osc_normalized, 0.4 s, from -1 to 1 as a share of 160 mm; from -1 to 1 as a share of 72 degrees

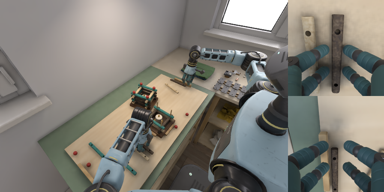R 446 -423 70, 0 0 -100, 0 100 0, 20, tips 19 -18 131, 19 19 131, -19 18 131, -19 -18 131. L 399 136 30, 0 0 -100, 0 -100 0, 18, tips 19 17 131, 19 -17 131, -19 -18 131, -19 18 131. Base. Camera 174 390 681, 47 -56 -69, -77 -64 -1

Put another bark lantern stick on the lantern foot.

[0.000, 0.000, 0.000, 0.000, 0.000, 0.000, 0.64, 0.000, 0.000, 0.000, 0.000, 0.000, 0.000, 0.000, 0.000, 0.000, 0.000, 0.000, 0.000, 0.000, 0.000, 0.000, 0.000, 0.000, 0.000, 1.00, 0.000, -0.038, 0.000, 0.000, 0.037, -0.001, 0.000, 0.026, 0.002, 0.000, -0.036, 0.001, 0.000, 0.000, 0.000]
